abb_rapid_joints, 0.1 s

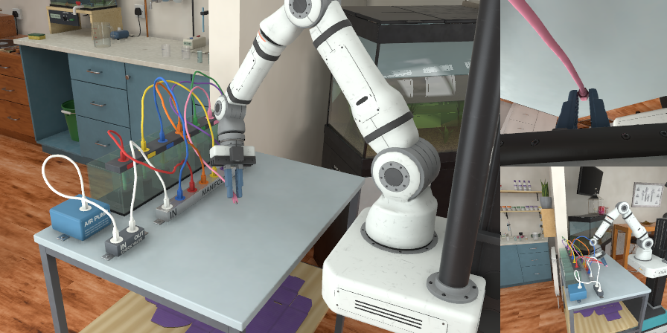R joints 9 31 113 27 62 12, 521 22 79, -34 46 -82, -67 -73 -13, 14. Torso joints 492. Camera -60 984 671, 44 -79 -42, -87 -50 2
MoveAbsJ [9.4,31.2,112.9,26.8,62.4,11.9], vmax, fine, tool0;
g_MoveTo 13.6;
Set_torso [491.8];

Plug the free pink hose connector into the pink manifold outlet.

MoveAbsJ [12.2,24.7,114.8,22.7,59.0,8.2], vmax, fine, tool0;
g_MoveTo 0.0;
